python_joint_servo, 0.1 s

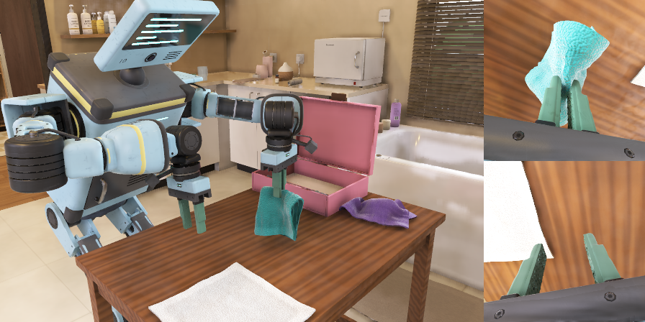R joints 126 34 -95 118 -97 87 4, 463 -117 838, 13 -3 -99, -98 16 -14, 46. L joints 115 24 -74 88 83 -102 64, 559 112 869, 0 0 -100, 3 -100 0, 9. Torso joints 317. Base. Camera 1095 -743 1287, -58 75 -31, 80 60 -3
right.servo_j([2.205, 0.588, -1.653, 2.052, -1.689, 1.524, 0.065])
right.gripper.move(0.046)
left.servo_j([2.014, 0.426, -1.298, 1.538, 1.441, -1.788, 1.116])
left.gripper.move(0.009)
torso.move(0.317)
base.move(0.000, 0.000, 0.000)

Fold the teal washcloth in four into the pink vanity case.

right.servo_j([2.206, 0.588, -1.653, 2.052, -1.688, 1.525, 0.065])
left.servo_j([2.028, 0.430, -1.310, 1.538, 1.454, -1.783, 1.125])
left.gripper.move(0.006)
